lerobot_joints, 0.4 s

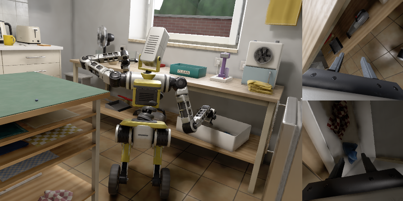R joints -27 14 46 118 21 -55 -78, 290 -571 472, 58 -50 -64, 47 -43 77, 52. L joints 117 59 -82 134 89 -86 -13, 390 171 784, 57 -13 -81, -82 -5 -57, 51. Torso joints 52. Base. Camera -1495 -13 1121, 96 -1 -28, 1 -100 8
{"right_j1.pos": -26.9, "right_j2.pos": 14.1, "right_j3.pos": 46.3, "right_j4.pos": 117.7, "right_j5.pos": 21.2, "right_j6.pos": -55.5, "right_j7.pos": -78.2, "right_grip.pos": 47, "left_j1.pos": 116.8, "left_j2.pos": 59.4, "left_j3.pos": -82.4, "left_j4.pos": 133.8, "left_j5.pos": 89.0, "left_j6.pos": -86.2, "left_j7.pos": -12.7, "left_grip.pos": 47, "t1.pos": 52.0, "forward.pos": 0.0, "left.pos": 0.0, "turn_left.pos": 0.0}

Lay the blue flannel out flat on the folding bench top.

{"right_j1.pos": -20.8, "right_j2.pos": 18.5, "right_j3.pos": 43.8, "right_j4.pos": 110.2, "right_j5.pos": 20.1, "right_j6.pos": -57.0, "right_j7.pos": -76.8, "right_grip.pos": 47, "left_j1.pos": 116.8, "left_j2.pos": 59.4, "left_j3.pos": -82.4, "left_j4.pos": 133.8, "left_j5.pos": 89.0, "left_j6.pos": -86.2, "left_j7.pos": -12.7, "left_grip.pos": 47, "t1.pos": 52.0, "forward.pos": 0.0, "left.pos": -0.1, "turn_left.pos": 0.0}
